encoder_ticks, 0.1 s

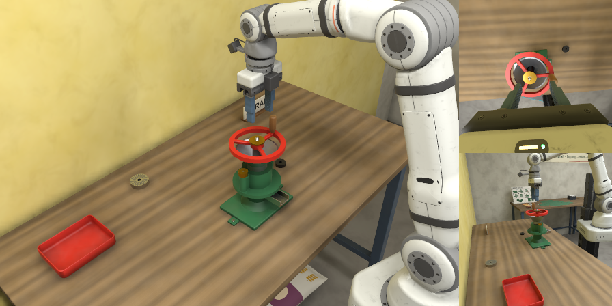R joints 79 16 94 0 71 -8, 152 -497 1114, -1 1 -100, -95 -32 0, 57. Torso joints 481. Base. Camera 644 321 1709, -35 -72 -60, -88 46 -3
2951,2229,3114,2045,2854,1959,57,481,0,0,2048

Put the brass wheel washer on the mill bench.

2933,2235,3170,2048,2794,1976,57,481,0,0,2048
